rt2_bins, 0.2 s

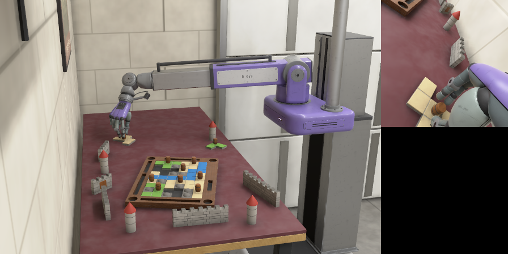R 782 -92 36, 0 0 -100, 55 83 0, 26, tips 15 26 122, 24 67 123, 6 68 123, -9 32 78, -18 33 70. Base. Camera 925 1763 672, -22 -92 -32, -97 23 -1

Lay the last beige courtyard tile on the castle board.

0 128 128 125 128 128 128 209 128 129 128 128 125 127 128 126 128 128 128 128 128 128 128 128 128 128
